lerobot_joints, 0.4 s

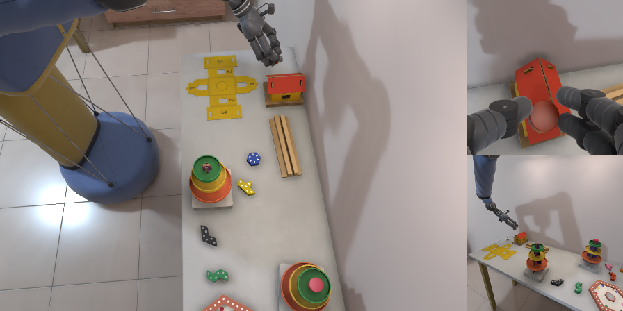R joints 109 -5 -119 91 -72 -21 -86, 870 169 185, 64 -14 -76, -1 -99 17, 24, tips 0 -25 177, 15 20 177, -15 24 179. Torso joints 703. Base. Camera 930 -605 1038, -11 40 -91, 97 24 -2
{"j1.pos": 108.6, "j2.pos": -5.1, "j3.pos": -118.6, "j4.pos": 91.1, "j5.pos": -72.3, "j6.pos": -21.3, "j7.pos": -86.0, "grip.pos": 16, "thumb_x.pos": 0.0, "thumb_y.pos": -24.8, "thumb_z.pos": 176.5, "index_x.pos": 15.2, "index_y.pos": 20.5, "index_z.pos": 177.3, "middle_x.pos": -15.2, "middle_y.pos": 23.7, "middle_z.pos": 178.8, "t1.pos": 703.4, "forward.pos": 0.0, "left.pos": 0.0, "turn_left.pos": 0.0}

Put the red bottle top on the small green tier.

{"j1.pos": 113.5, "j2.pos": 5.5, "j3.pos": -118.3, "j4.pos": 103.9, "j5.pos": -70.2, "j6.pos": -22.6, "j7.pos": -90.2, "grip.pos": 6, "thumb_x.pos": 0.0, "thumb_y.pos": -20.7, "thumb_z.pos": 175.5, "index_x.pos": 15.2, "index_y.pos": 20.0, "index_z.pos": 177.4, "middle_x.pos": -15.2, "middle_y.pos": 17.1, "middle_z.pos": 177.3, "t1.pos": 702.9, "forward.pos": -0.1, "left.pos": 0.2, "turn_left.pos": 0.0}
